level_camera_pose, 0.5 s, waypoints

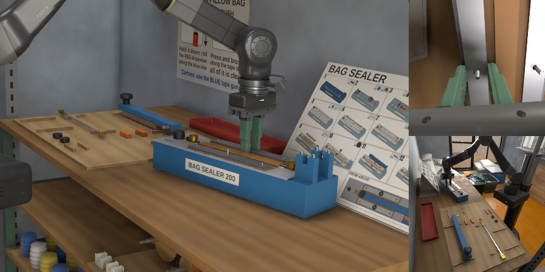R 117 371 1446, 0 100 0, -70 0 -72, 26. Base. Camera 461, 1 24 97, 100 -4 0
R529593611500600500430500428026 B500500500

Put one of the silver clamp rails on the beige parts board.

R526582617500600500430500429000
